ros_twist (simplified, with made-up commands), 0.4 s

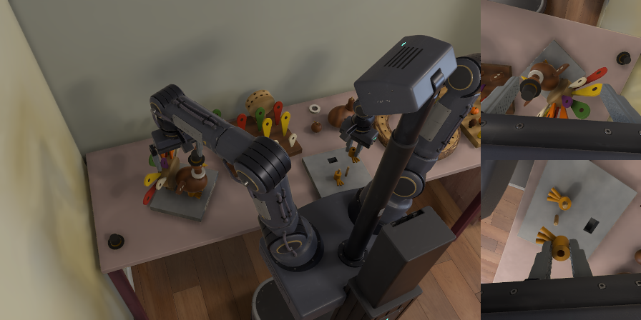R 276 -195 150, 0 0 -100, 91 41 0, 23. L 344 381 340, 0 0 -100, 0 100 0, 110. Base. Camera -413 538 1318, 55 -25 -79, -42 -91 0

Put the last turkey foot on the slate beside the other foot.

right_twist: {linear: {x: -0.021, y: 0.019, z: -0.086}, angular: {x: -0.01, y: 0.00, z: -0.09}}
right_gripper: {position: 0.000}
left_twist: {linear: {x: 0.001, y: 0.001, z: -0.001}, angular: {x: 0.00, y: 0.00, z: 0.00}}
left_gripper: {position: 0.110}
cmd_vel: {linear: {x: 0.000, y: 0.000}, angular: {z: 0.000}}
